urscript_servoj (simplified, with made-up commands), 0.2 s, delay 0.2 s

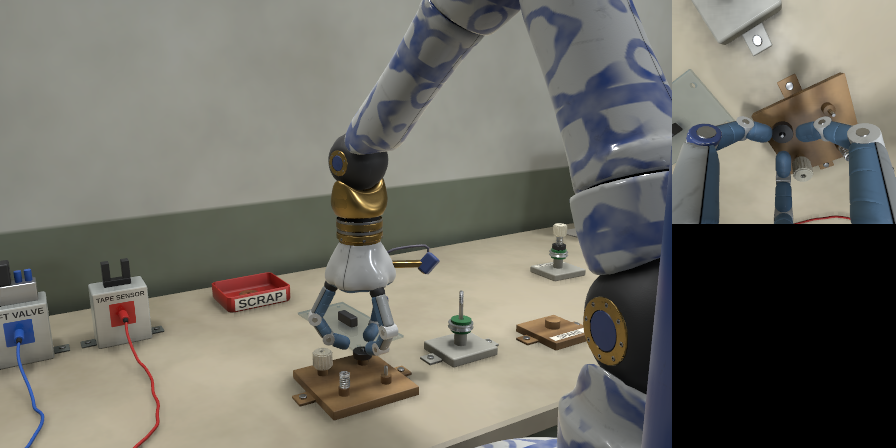R joints 15 24 23 117 -13 42 -109, 461 28 36, 0 0 -100, -56 83 0, 30, tips 0 -23 132, 20 11 133, -20 11 133. Torso joints 499. Base. Camera -187 387 379, 87 -44 -23, -45 -89 -3
servoj([0.2656, 0.4135, 0.3948, 2.0336, -0.2306, 0.7371, -1.8952])
rq_move(201)
set_thumb([0.000, -0.023, 0.132])
set_index([0.020, 0.011, 0.133])
set_middle([-0.020, 0.011, 0.133])
set_torso([0.499])
set_base([0.000, 0.000, 0.0000])

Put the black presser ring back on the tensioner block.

servoj([0.2607, 0.4290, 0.3885, 2.0404, -0.2408, 0.7136, -1.8879])
rq_move(208)
set_thumb([0.000, -0.020, 0.132])
set_index([0.017, 0.010, 0.133])
set_middle([-0.017, 0.010, 0.133])
